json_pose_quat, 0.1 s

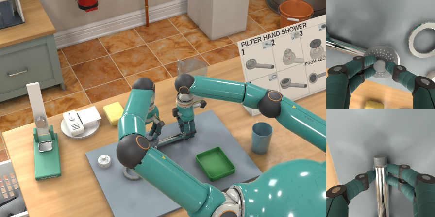R 515 189 35, 0 0 -100, -99 -11 0, 17, tips 0 -16 145, 12 18 146, -12 18 146. L 482 335 94, 3 -4 -100, -37 93 -5, 15, tips 0 17 145, 12 -15 146, -12 -16 146. Base. Camera -691 636 1351, 70 -21 -68, -31 -95 -2
{"right": {"position": [0.515, 0.189, 0.035], "rotation": [0.000, 0.745, -0.667, 0.000], "gripper": 0.017, "thumb": [0.000, -0.016, 0.145], "index": [0.012, 0.018, 0.146], "middle": [-0.012, 0.018, 0.146]}, "left": {"position": [0.482, 0.335, 0.094], "rotation": [0.009, -0.191, 0.981, -0.022], "gripper": 0.015, "thumb": [0.000, 0.017, 0.145], "index": [0.012, -0.015, 0.146], "middle": [-0.012, -0.016, 0.146]}, "base": [0.000, 0.000, 0.000]}

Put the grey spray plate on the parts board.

{"right": {"rotation": [0.001, 0.745, -0.667, -0.001], "gripper": 0.002, "thumb": [0.000, 0.012, 0.131], "index": [0.012, -0.009, 0.133], "middle": [-0.012, -0.009, 0.133]}, "left": {"position": [0.448, 0.306, 0.098], "rotation": [0.008, -0.191, 0.981, -0.022], "gripper": 0.001, "thumb": [0.000, 0.010, 0.142], "index": [0.012, -0.009, 0.144], "middle": [-0.012, -0.009, 0.145]}}
